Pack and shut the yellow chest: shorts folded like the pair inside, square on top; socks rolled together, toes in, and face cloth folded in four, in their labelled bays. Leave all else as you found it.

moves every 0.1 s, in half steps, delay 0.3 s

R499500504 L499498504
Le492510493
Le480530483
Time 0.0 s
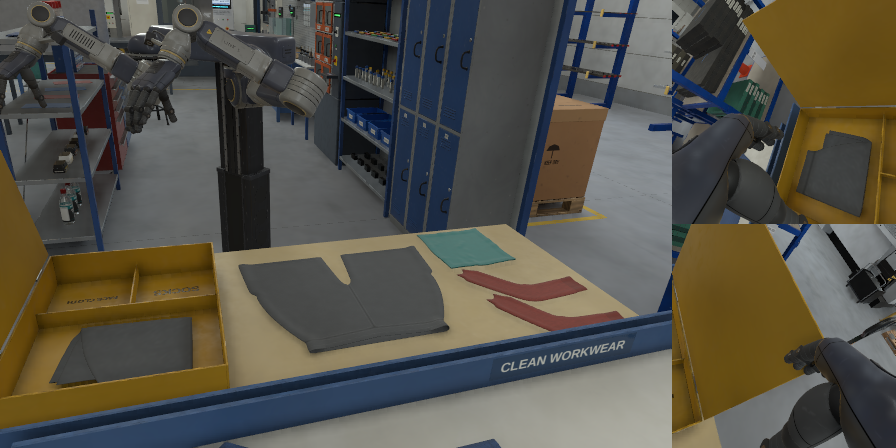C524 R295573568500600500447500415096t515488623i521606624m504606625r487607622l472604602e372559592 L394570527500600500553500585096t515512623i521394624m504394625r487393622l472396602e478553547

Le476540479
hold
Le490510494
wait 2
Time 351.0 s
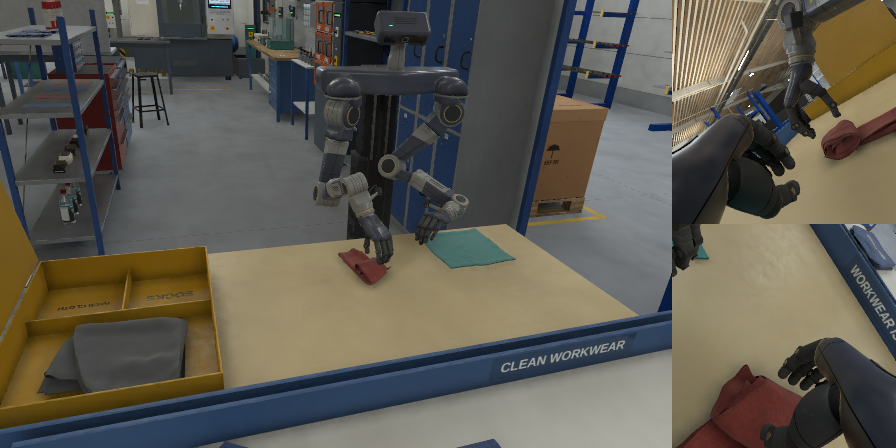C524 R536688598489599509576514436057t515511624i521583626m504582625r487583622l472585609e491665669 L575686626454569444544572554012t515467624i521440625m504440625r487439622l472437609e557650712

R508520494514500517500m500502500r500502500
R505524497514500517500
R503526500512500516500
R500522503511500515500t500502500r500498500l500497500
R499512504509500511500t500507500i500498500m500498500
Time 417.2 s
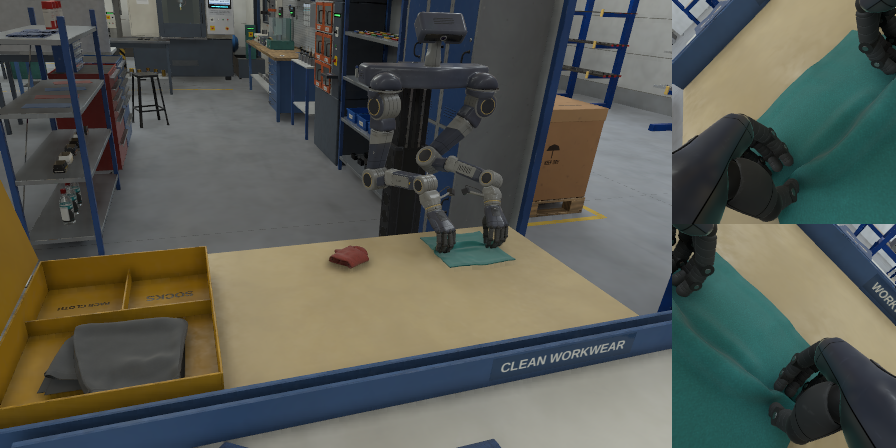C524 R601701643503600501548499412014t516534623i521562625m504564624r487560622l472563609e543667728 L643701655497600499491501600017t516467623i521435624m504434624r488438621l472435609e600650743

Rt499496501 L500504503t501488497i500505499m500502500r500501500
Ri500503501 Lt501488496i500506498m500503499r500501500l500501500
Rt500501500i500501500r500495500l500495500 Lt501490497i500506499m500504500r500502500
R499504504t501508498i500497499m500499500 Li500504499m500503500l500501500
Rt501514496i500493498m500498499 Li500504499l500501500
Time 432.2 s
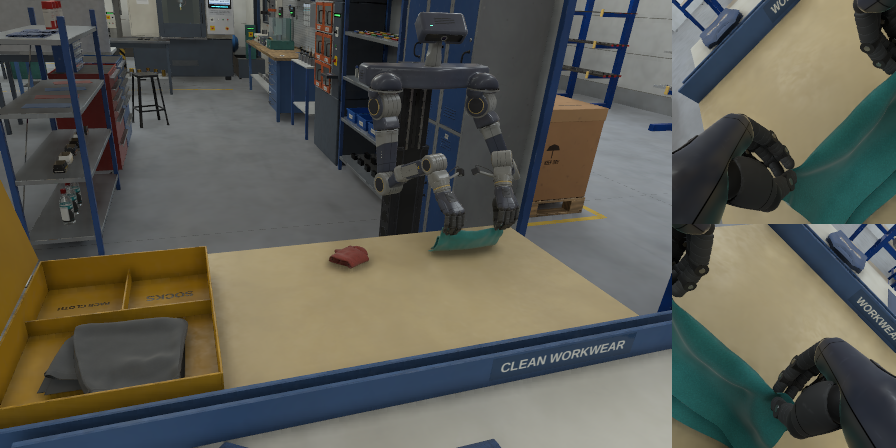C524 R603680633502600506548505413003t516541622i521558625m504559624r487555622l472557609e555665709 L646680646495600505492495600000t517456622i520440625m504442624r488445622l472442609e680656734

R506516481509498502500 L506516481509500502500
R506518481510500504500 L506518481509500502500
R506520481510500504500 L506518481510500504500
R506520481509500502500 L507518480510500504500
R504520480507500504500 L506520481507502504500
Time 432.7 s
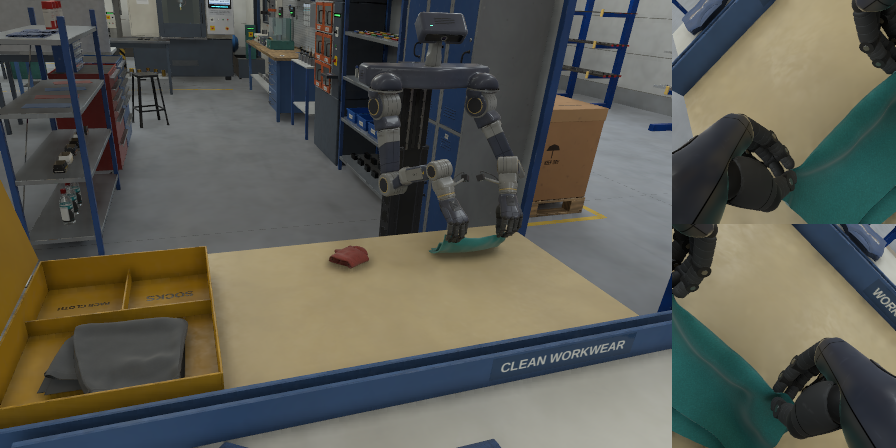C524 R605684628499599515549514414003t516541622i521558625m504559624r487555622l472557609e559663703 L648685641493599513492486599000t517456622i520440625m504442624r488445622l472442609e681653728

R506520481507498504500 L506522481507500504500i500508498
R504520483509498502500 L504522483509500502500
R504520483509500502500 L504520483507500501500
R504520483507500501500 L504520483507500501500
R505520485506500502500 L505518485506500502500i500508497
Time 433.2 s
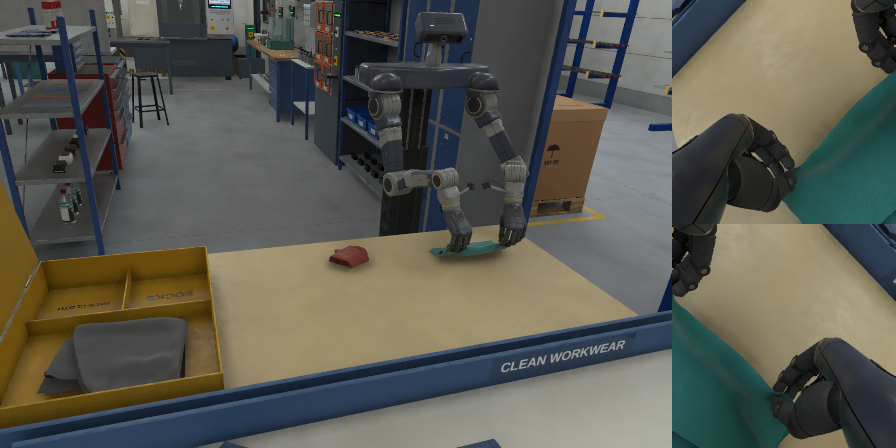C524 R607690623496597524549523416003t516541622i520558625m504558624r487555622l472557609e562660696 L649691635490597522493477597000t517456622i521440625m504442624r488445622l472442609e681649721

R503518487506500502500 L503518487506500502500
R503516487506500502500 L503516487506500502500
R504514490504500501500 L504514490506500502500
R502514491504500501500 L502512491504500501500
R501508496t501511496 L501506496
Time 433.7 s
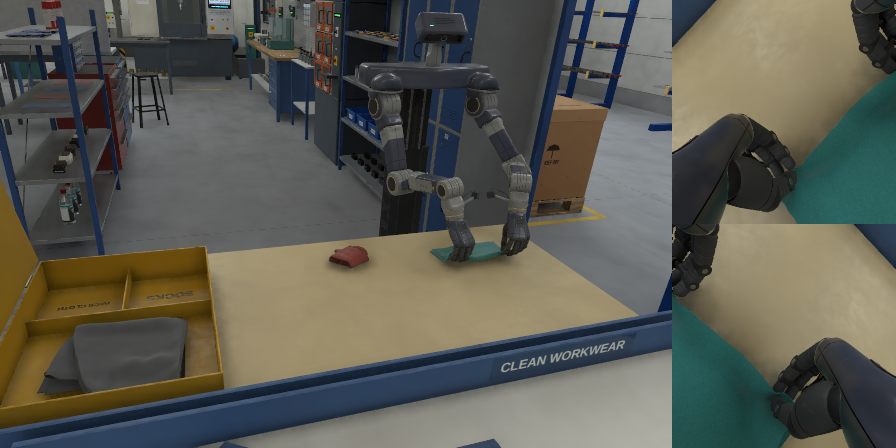C524 R608696618494595531548530418003t516541622i520558625m504558624r487555622l472557609e565656690 L651696631488595529494470595000t517456622i521440625m504442624r488445622l472442609e680646715

hold
hold
hold
hold
Rt501509497i500493498 Lt500493497i500507498r500499500
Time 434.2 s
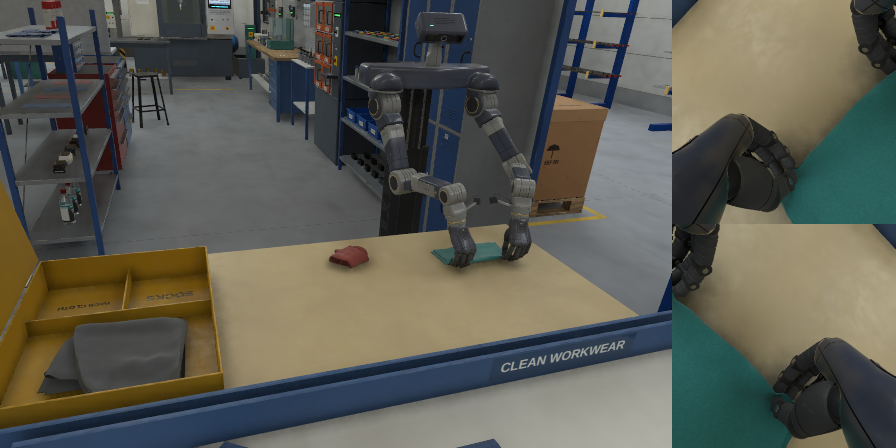C524 R609699616493594534548533419003t516541622i521558625m504558624r487555622l472557609e566655689 L651698629487594532494467594000t517456622i521440625m504442624r488445622l472442609e679645713

Rt500501499i500498499m500501500r500504500l500504500 Lt499501500i500503499m500499500r500496500l500497500
Rt499493501i500503500m500504501r500508500l500507500 Lt498510502i500498500m500496501r500493500l500493500
Rt499490502i500505501m500505501r500508500l500507500 Lt498513502i500496500m500495501r500493500l500493500
Rt499490502i500505501l500505500 Lt499512502
Rt500495501 Lt500506501
Rt500494500i500506500m500505500r500506500l500506500 Lt500507500i500494500m500495500r500494500l501494500
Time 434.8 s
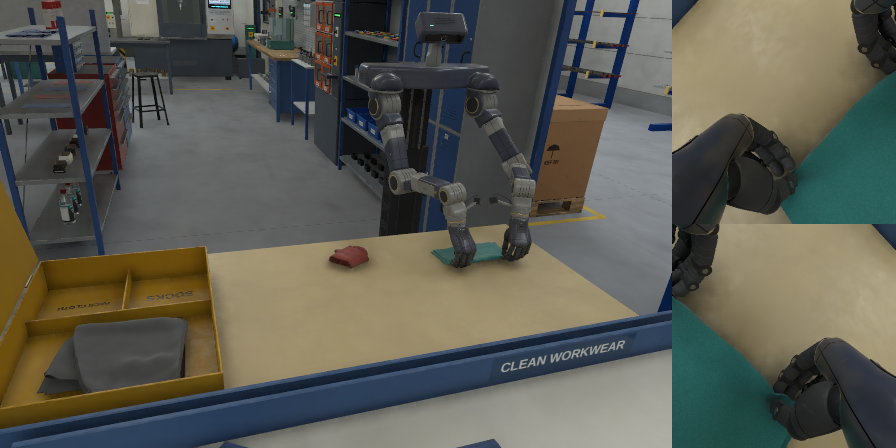C524 R609699616493594534548533419012t515535623i521561625m504562625r487562622l472563609e566655689 L651698629487594532494467594010t515464623i521439625m504438625r488438622l472436609e679645713

Ri500505500 Lt500505500m500495500
Rt500496500
Rr500501500 Ll500499500
hold
hold
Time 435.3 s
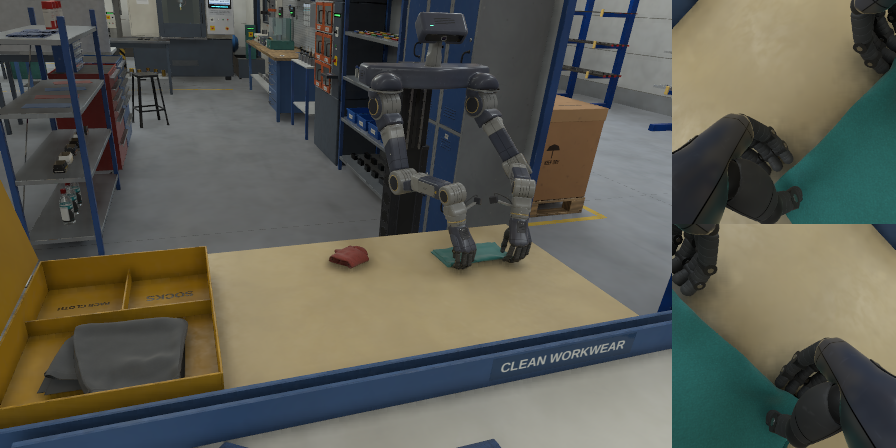C524 R609699616493594534548533419028t515526624i521569626m504568625r487569622l472570609e566655689 L651698629487594532494467594028t515475624i521431625m504432625r488431622l473429609e679645713

R498488499498500499500 L500488500
R500476497496500499500 L501476496497500500500e508490494
R500468497494502498500 L501468496494500498500e511490496
R500464500494502498500 L500466500493500496500e510494501
R497462503491500498500 L498464506491500498500
R496462507490500496500 L498462509489500498500
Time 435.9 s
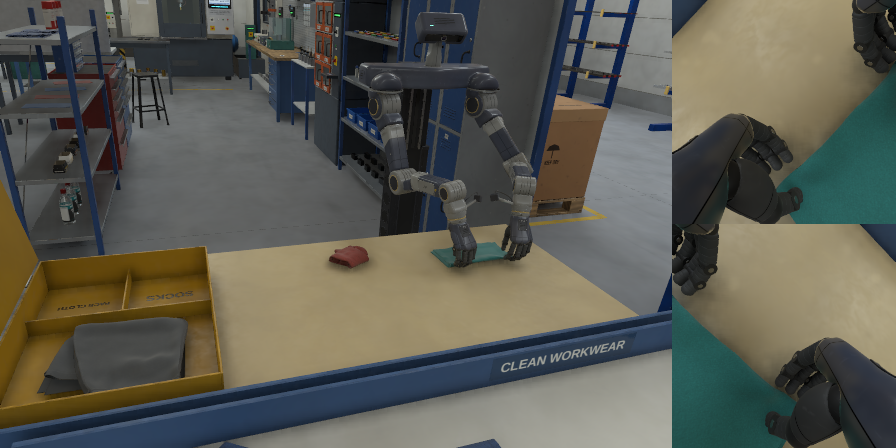C524 R609695615494595531548530418028t515525624i521569626m504568625r487569622l472570609e566655689 L652694628488595530494469595028t515475624i521431625m504432625r488431622l473429609e681644713

R495462515488500495500 L495460512487500497500
R496460517487500497500 L494460516488500495500
R493460520487500497500 L492462522490500496500
R492462525490500496500 L492464525490500496500
R490468526490500496500 L492466527490500496500
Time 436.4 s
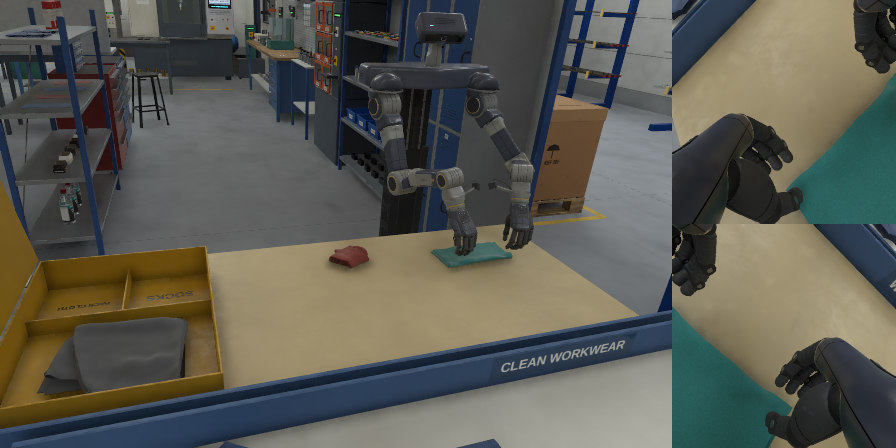C524 R608684617497598521548520415028t515525624i521569626m504568625r487569622l472570609e564658692 L651684630491598520493480598028t515475624i521431625m504432625r488431622l473429609e683646717

R490470526490502496500 L491470529490500496500
R491474529491502498500 L492474527491500498500
R492478527493500499500 L492478525493500499500
R495488515 L494486516496500499500
R499496504
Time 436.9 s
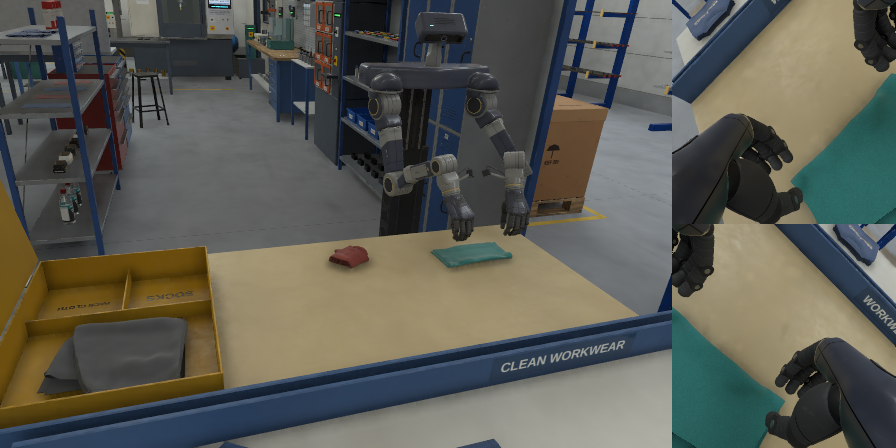C524 R606676624500599511548510413028t515525624i521569626m504568625r487569622l472570609e561661699 L649676637493599510493490599028t515475624i521431625m504432625r488431622l473429609e684650724

hold
hold
R502498504498492499500t500496500i500504500m500504500r500504500l500504500 L506494508498502499500
R505498507497486497500t500491500i500508500m500509500r500508500l500509500 L514490515496504499500e511500518
R508498507497482497500 L515488519493506499500
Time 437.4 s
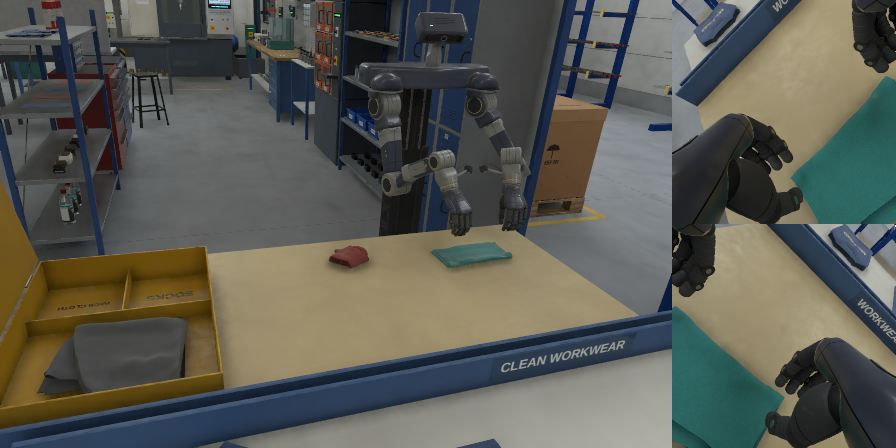C524 R606674625500600510548508413028t515525624i521569626m504568625r487569622l472570609e561662700 L648674638494600508493492599028t515475624i521431625m504432625r488431622l473429609e684650725

R510500506497480500500 L517488520493506499500
R510500506497480500500 L520488520494506498500
R510500506497478497500 L520488520494508498500
R510500506497476497500 L519486521491508498500
R511502509496476499500 L519486524491508498500
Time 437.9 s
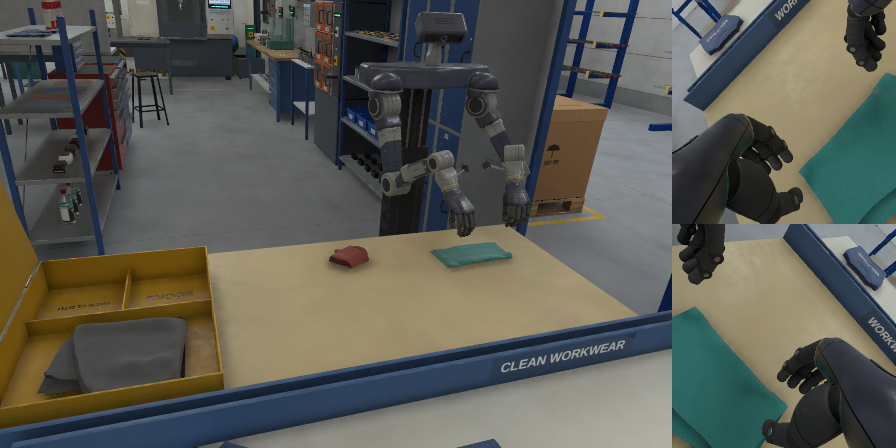C524 R608674627500600507562506422045t515517624i521576626m504577625r487577622l472579609e560662700 L653671642495600503497497600028t515475624i521431625m504432625r488431622l473429609e685652732

R511500509496476499500 L519488524491508498500
R511502509497474497500 L517488523491508498500
R513502509495472496500 L517490523491510498500
R513502509494472498500 L516492524491510498500
R513502509496472499500 L513494525491510498500
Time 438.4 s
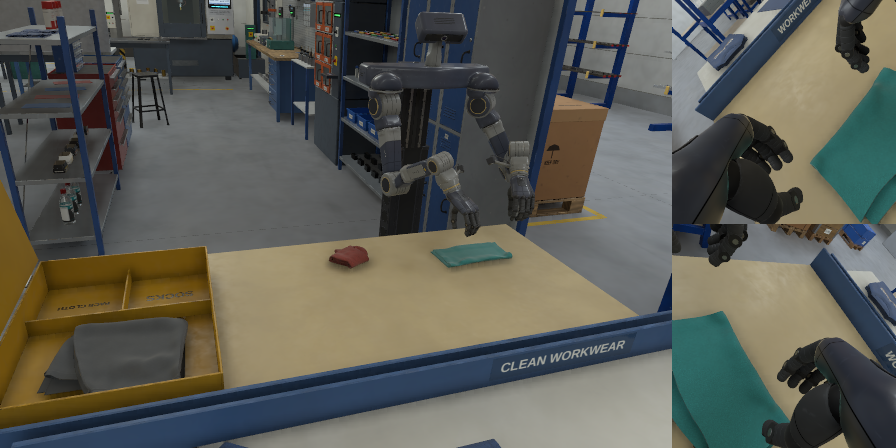C524 R612675628500600504579502439045t515517624i521577626m504577625r487577622l472579609e559662699 L659668648497600494505506600028t515475624i521431625m504432625r488431622l473429609e685655742

R515504510498470499500 L509494523490510499500
R516506512501470498500 L506498524490510499500e484512537
R515508513501470498500 L504500522492510501500
R516510512500470500500 L504500522492510503500
R518512513500470500500 L503498521490510502500
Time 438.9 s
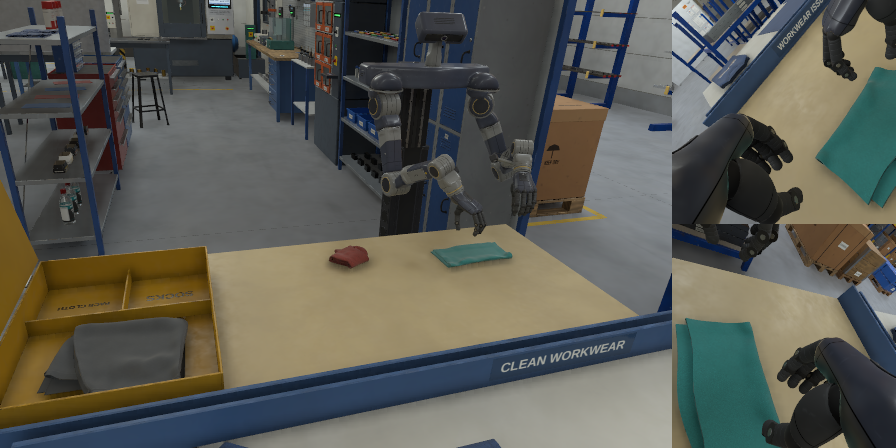C524 R616676630501600502593500463045t515517624i521577626m504577625r487577622l472579609e560661697 L663667654498599485515515598028t515475624i521431625m504432625r488431622l473429609e680659752

R517514514500470500500 L503500521490510502500
R515516513500472500500 L503500521492510503500
R512520511501472498500 L503500521492510503500
R512522511501472498500 L501500520493510502500
R509522508500474500500 L501500520493508502500
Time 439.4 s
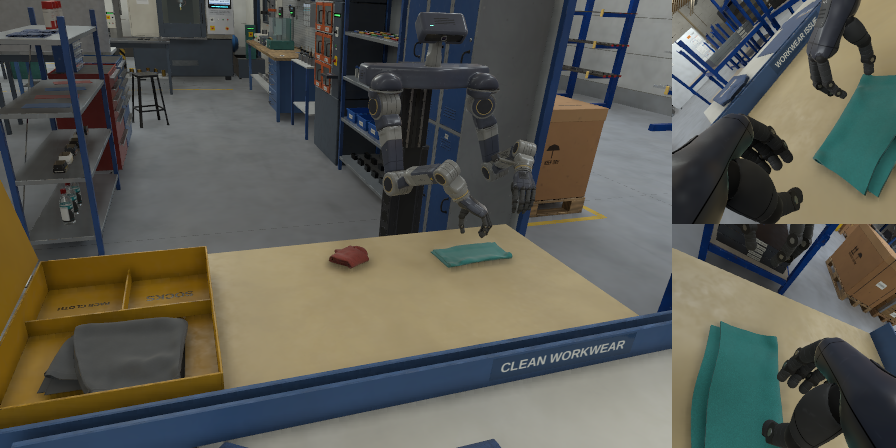C524 R621680634500600502600500491045t515517624i521577626m504577625r487577622l472579609e561659693 L664667659493597477524524594028t515475624i521431625m504432625r488431622l473429609e672662761

R508522507500476500500 L499500520493508502500
R505524504500476500500 L497498519493508502500
R502526504500478500500 L497498516493508502500
R500532503500480500500 L497500516493508502500
R500540503500482500500 L498502514493508502500e461506496
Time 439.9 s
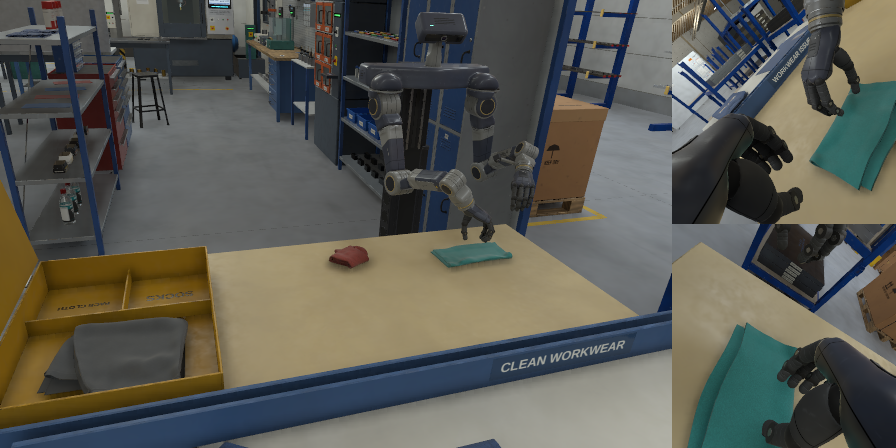C524 R624687635500600503599500516045t515517624i521577626m504577625r487577622l472579609e562657689 L664666663489595471531531590028t515475624i521431625m504432625r488431622l473429609e662665765

R499548502500484500500 L497502513494506500500e454508486
R499548502500486500500 L495500512496506502500e455506482
R499530502 L495498509e475502489
Le494500498
L499500504
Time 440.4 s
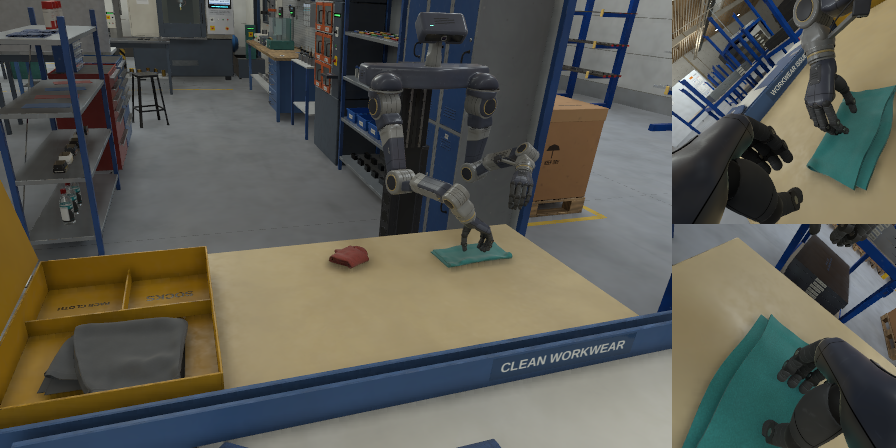C524 R624698636499600503595500532045t515517624i521577626m504577625r487577622l472579609e563655687 L664667666485593466536537586028t515475624i521431625m504432625r488431622l473429609e650667763

hold
hold
R499502502500498500500
R499504502t501501500
R499504502
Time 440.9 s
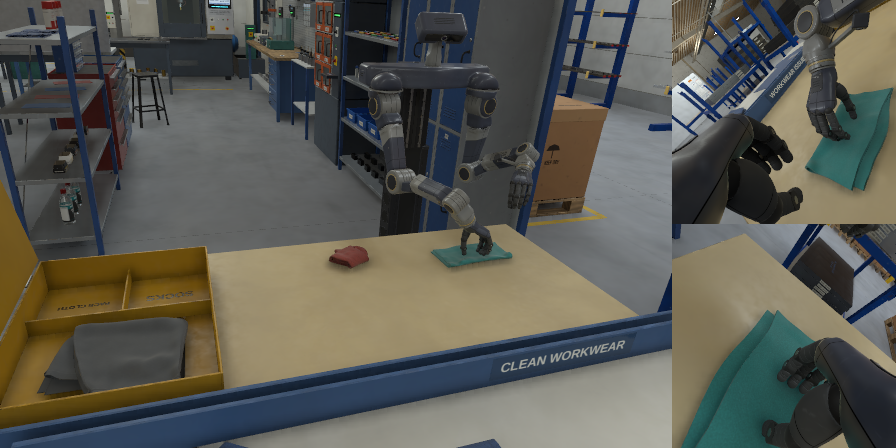C524 R624699636499600503594500533045t515516624i521576626m504577625r487577622l472579609e563655687 L664667666485593466536537585028t515475624i521431625m504432625r488431622l473429609e650667762

Ri501501500
R497504503m500500501
Rt500501500i500499500r500498500l500497500
Rt500508499i500496499m500499500r500494500l500494500
R497506503t501515498i500492499m500497499
Rt501519497i500490499m500495499
Rt501512498r500497500l500497500
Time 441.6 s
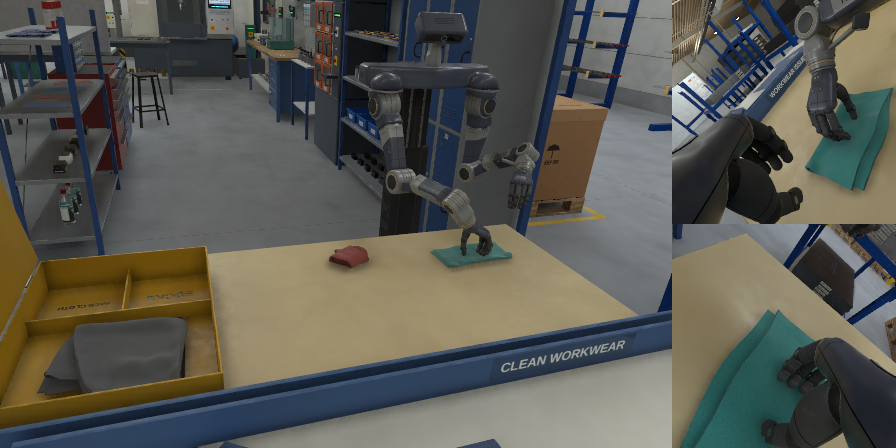C524 R624700635499600503594500534043t515518624i521576625m504576625r487574622l472576609e563655687 L664667667485593466536537585028t515475624i521431625m504432625r488431622l473429609e650667762

Rt500504499m500496500r500496500l500495500
R499506502t500498501r500495500l500495500
Rt499496501i500499500m500498501r500496500l501496500
Rt499495501r500497500
Rt499495501r500498500l500498500
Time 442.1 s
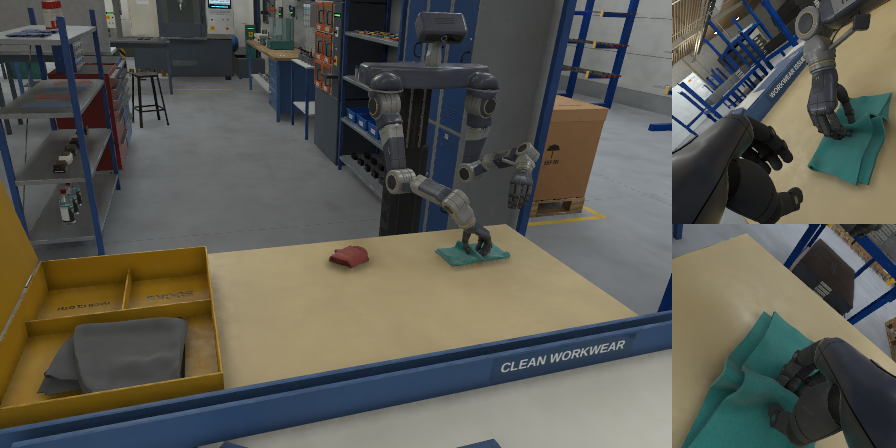C524 R625700636499600503594500534020t516533622i521567624m504570624r487568622l472569609e563655687 L664667667485593466536537585028t515475624i521431625m504432625r488431622l473429609e650667762

Ri500501501
Rt500496501i500502501m500501501r500501500l500501500
Rt500493502i500504501m500503501r500505500l500506500
Rt500492501i500506500m500504500r500508500l500509500
Rt500493501i500506501m500504501r500507500
Rt499493500i500506500m500504501
R497504503t499496500i500503500m500501501r500499500l500499500
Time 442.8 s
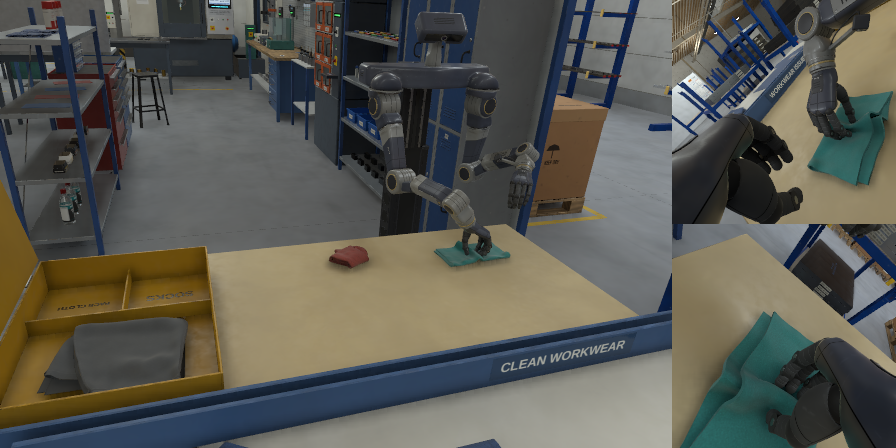C524 R625700636499600503594500534029t515526624i521569625m504570624r487570622l472572609e563655687 L663667667485593466536537585028t515475624i521431625m504432625r488431622l473429609e650667762

Ri500502500r500499500
Rt500504500i500499500r500495500l500494500
Rt501511499i500495500m500499500
Rt501518497i500492499m500497500
Rt501516496i500492498m500496499r500498500
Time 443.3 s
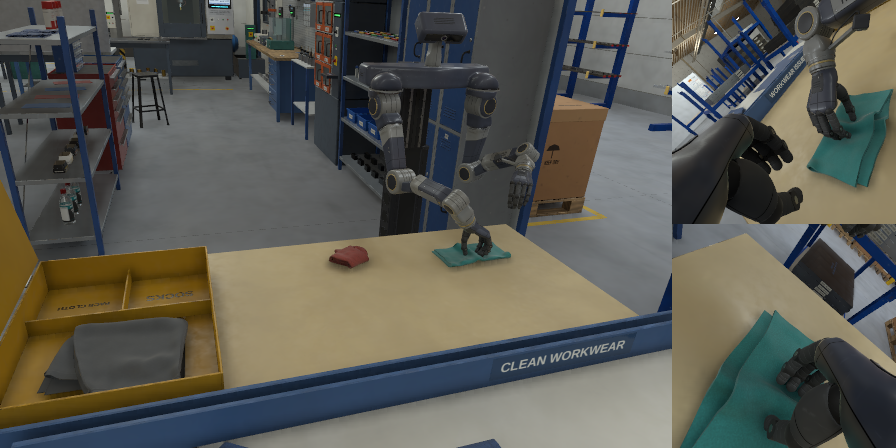C524 R624700635499600503594500534035t515522624i521572625m504571625r487571622l472572609e563655687 L664667667485593466536537585028t515475624i521431625m504432625r488431622l473429609e650667762

R499506502i500493499m500496500r500497500l500497500
Rt500501500i500497500r500496500
Rl500497500
R496506502t500503500i500496500m500497500r500497500l500498500
Rt500505499i500496499l500498500
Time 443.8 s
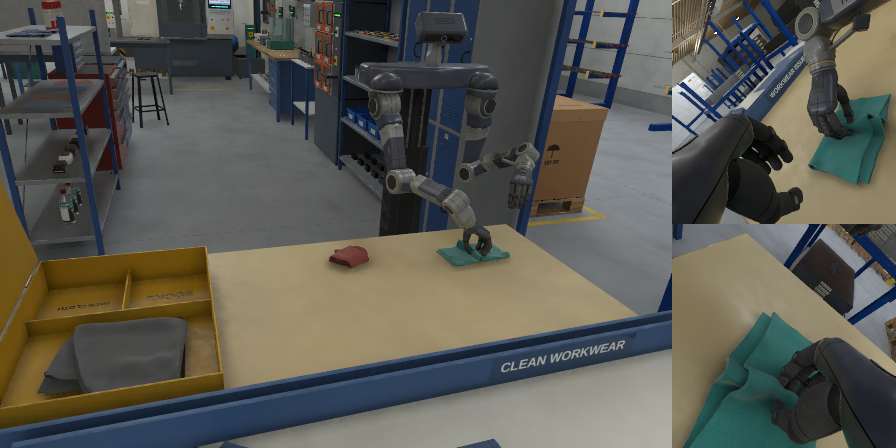C524 R625700636499600503594500534014t516537622i521564624m504567624r487564622l472566609e563655687 L664666667485593466536537585028t515475624i521431625m504432625r488431622l473429609e650667762

Rt501508498i500493499m500496500r500498500l500498500
Rt501509497m500496499r500498500l500498500
Rt501509497i499493498m500496499
Rt501509497i499492498m500496499r500498500l500498500
hold
Rt501509497
Rt501510497r500499500l500499500
Rm500496500
Ri500492498r500498500
Rt501510496m500496499l500499500
Rt501511496i500491497
Rm500496499
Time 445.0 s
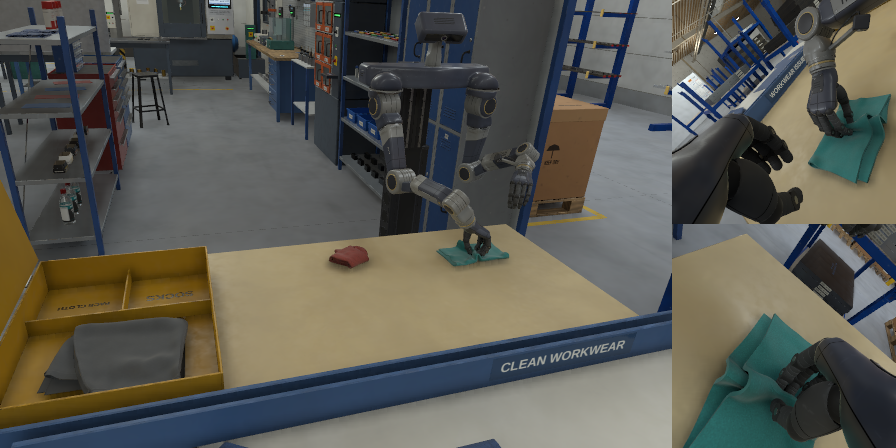C524 R625700636499600503594499534008t516539622i521562625m504563625r487560622l472561609e563655687 L664666667485593466536537585028t515475624i521431625m504432625r488431622l473429609e650667762

Rr500499500
R496506502
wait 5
R499494502
R496488502
R496484502l501499500
R497478503500502500500r500499499
R499472502l500499500
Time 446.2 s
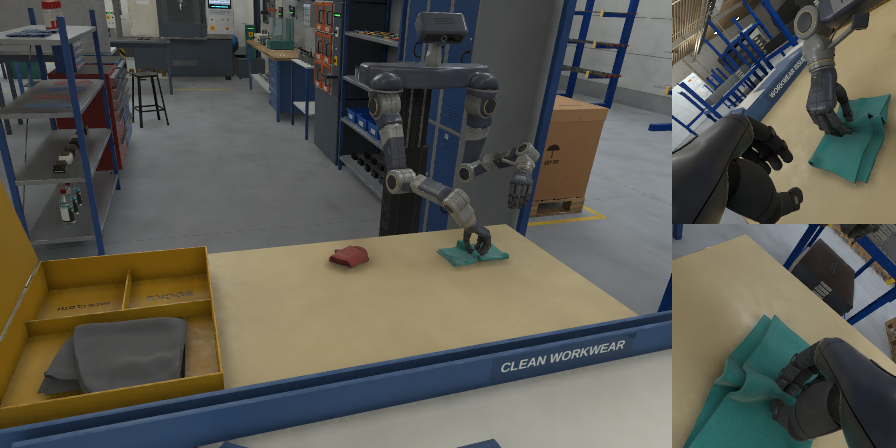C524 R624699636499600503594500534008t516539622i521562625m504562625r487559622l472560609e563655687 L664667666485593466536537585028t515475624i521431625m504432625r488431622l473429609e650667762

R499470502
R499470502r500499500
R499470502
R499466502502502501500
R499466502t501511496
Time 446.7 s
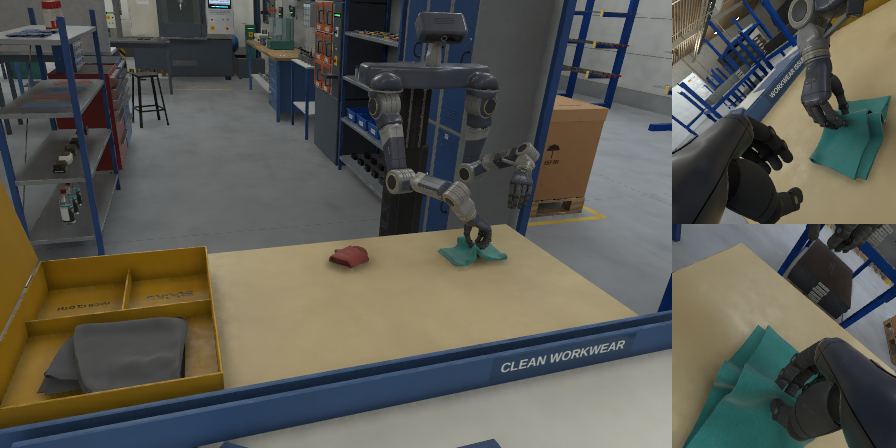C524 R624692636499600503594500533007t516539622i521562625m504562625r487558621l472559609e563654686 L664666666485593466536537585028t515475624i521431625m504432625r488431622l473429609e650667762

R499466502500502500500
R499464502i499491497
R497464503500502500500m500496498
R496466502500504500500
R496466502
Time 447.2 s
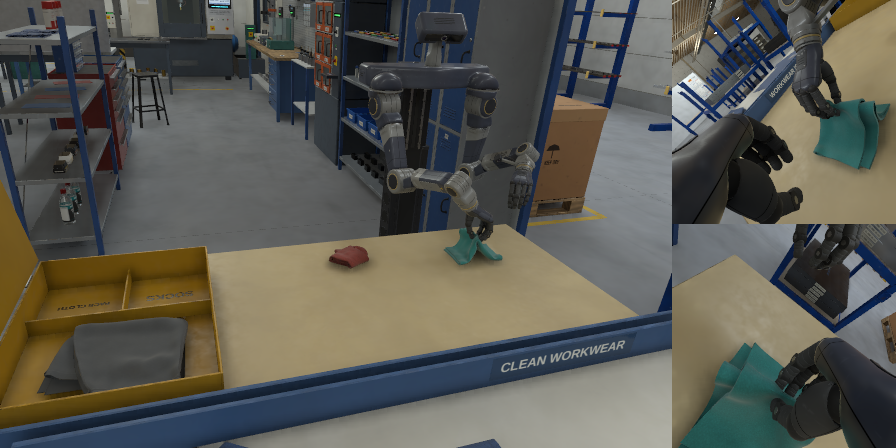C524 R624683636499600503595500531007t516540622i521562625m504562625r487558622l472559609e564653685 L664667666485593466536537585028t515475624i521431625m504432625r488431622l473429609e650667762

R497466503500502500500m500496499
R497466503500502500500
R497468503500502500500
R496470505500502500500r500499500
R496472505500502500500
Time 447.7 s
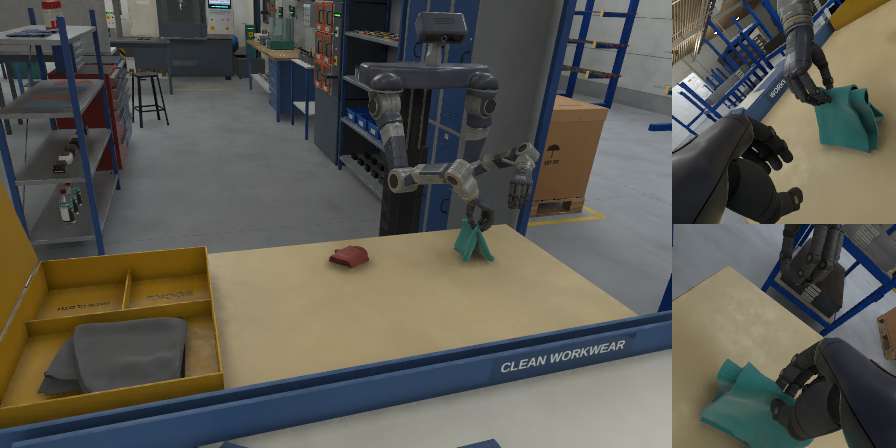C524 R624674636499600503596500529007t516539622i521562625m504561625r487558622l472559609e565652683 L664667666485593466536537585028t515475624i521431625m504432625r488431622l473429609e650667762

R496474502500502500500
R496476502500502500500
R497476503500502500500
R497480503500502500500
R499488502
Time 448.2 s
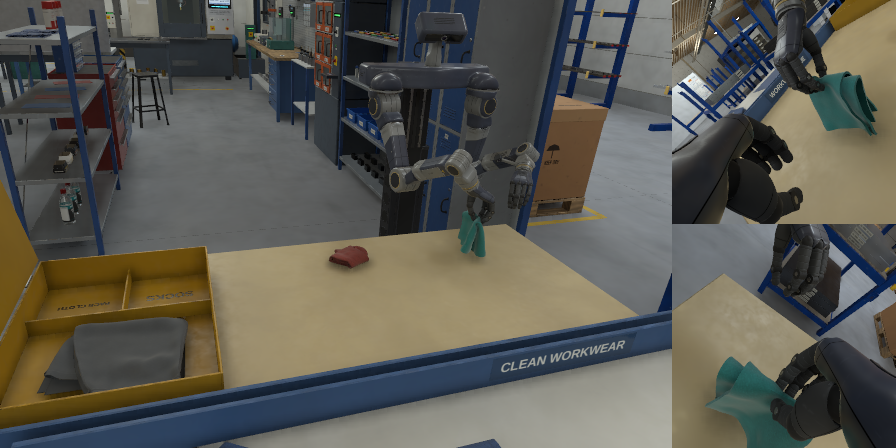C524 R623666636498600503596501527007t516539622i521562625m504561625r487558622l472559609e565651682 L664667666485593466536537585028t515475624i521431625m504432625r488431622l473429609e650667762

hold
hold
hold
hold
hold
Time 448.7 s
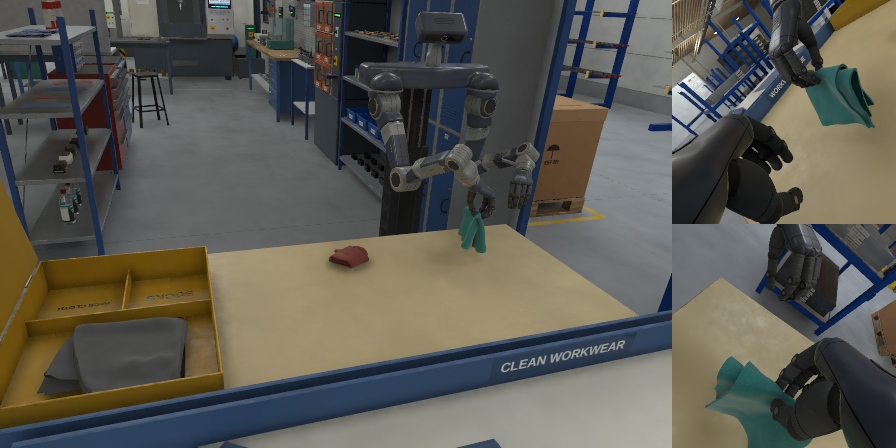C524 R623664636498600503596501526007t516539622i521562625m504561625r487558622l472559609e566650681 L664667666485593466536537585028t515475624i521431625m504432625r488431622l473429609e650667762

hold
hold
hold
hold
hold
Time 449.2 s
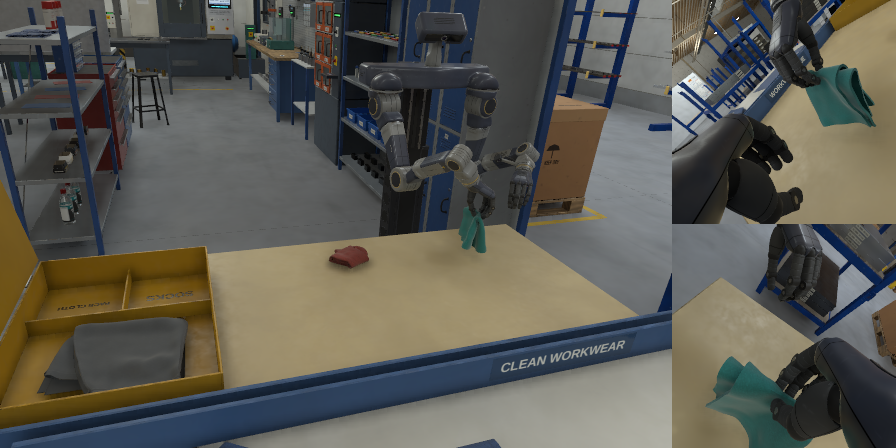C524 R623664636498600503596501526007t516539622i521562625m504561625r487558622l472559609e566650681 L664667666485593466536537585028t515475624i521431625m504432625r488431622l473429609e650667762

hold
hold
hold
hold
hold
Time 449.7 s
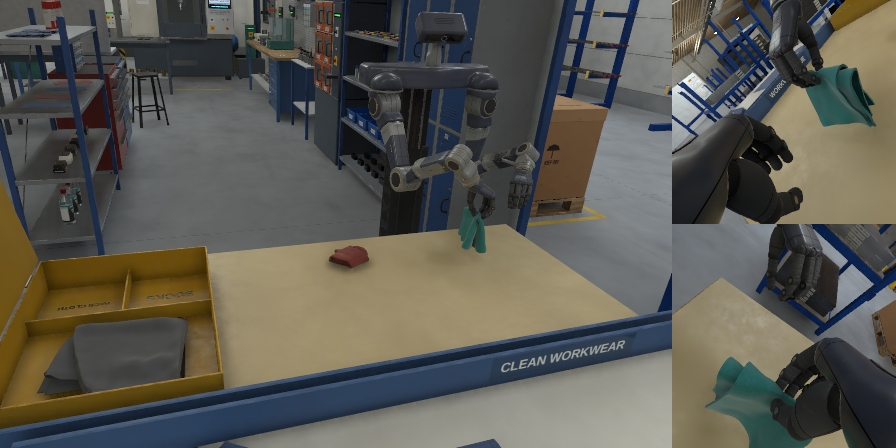C524 R623664636498600503596501526007t516539622i521562625m504561625r487558622l472559609e566650681 L664667666485593466536537585028t515475624i521431625m504432625r488431622l473429609e650667762

hold
hold
hold
hold
hold
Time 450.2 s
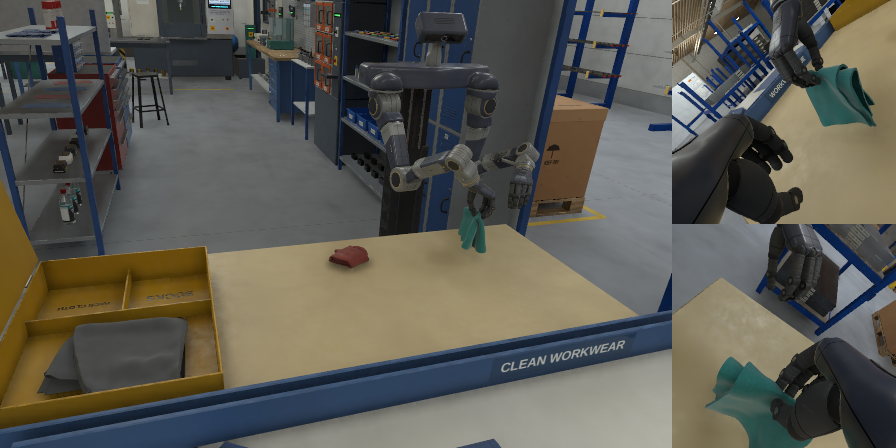C524 R623664636498600503596501526007t516539622i521562625m504561625r487558622l472559609e566650681 L664667666485593466536537585028t515475624i521431625m504432625r488431622l473429609e650667762

hold
hold
hold
hold
hold
hold
